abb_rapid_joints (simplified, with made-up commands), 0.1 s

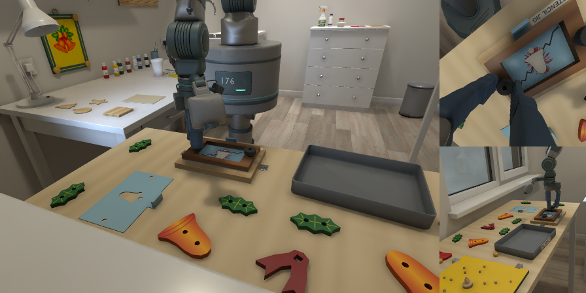R joints 1 53 101 -1 25 59, 580 -7 46, 0 -1 -100, 85 53 -1, 29. Torso joints 251. Base. Camera 1124 212 340, -85 -24 -47, -26 97 -3
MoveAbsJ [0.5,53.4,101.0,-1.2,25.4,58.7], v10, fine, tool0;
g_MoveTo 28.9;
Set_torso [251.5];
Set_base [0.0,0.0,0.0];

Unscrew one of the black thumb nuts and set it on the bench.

MoveAbsJ [0.2,53.0,101.9,-0.4,25.2,29.4], v40, fine, tool0;
g_MoveTo 24.4;
Set_base [0.0,-0.1,0.0];
